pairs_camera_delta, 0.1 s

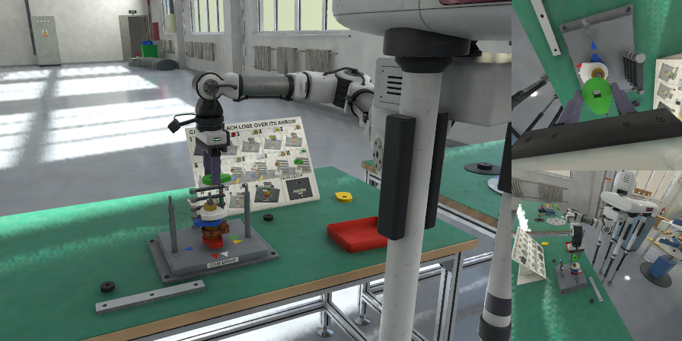R -108 15 1097, 2 95 30, -38 -27 88, 51. Base. Camera 1383, -2 -95 -30

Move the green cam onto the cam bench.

position x=+53 y=-14 z=-3 rotation rx=+0.0 ry=+0.1 rz=-0.2 grip=-16 | base forward=+0 left=+0 turn_left=+0.0
